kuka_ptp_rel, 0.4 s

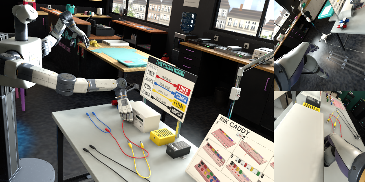R joints 80 10 -87 49 46 -86 117, 749 -146 20, 20 13 -97, 34 -94 -5, 0, tips 12 36 105, 19 56 108, 7 45 63, -10 43 56, -22 42 51. L joints 97 98 -40 135 107 -101 41, 297 358 323, 0 0 -100, -100 0 0, 96, tips 15 12 123, 21 -106 124, 4 -106 125, -13 -107 122, -28 -104 102. Torso joints 682. Base. Camera 805 -1512 726, -2 94 -35, 99 6 11

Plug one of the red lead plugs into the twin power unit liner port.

R: PTP_REL {A1 -0.19, A2 7.89, A3 -0.30, A4 12.65, A5 -0.34, A6 3.30, A7 -4.76}
L: PTP_REL {A1 0.40, A2 0.15, A3 0.50, A4 0.29, A5 0.59, A6 -0.40, A7 0.25}
SET_base({forward 0.2, left 0.2, turn_left 0.05})
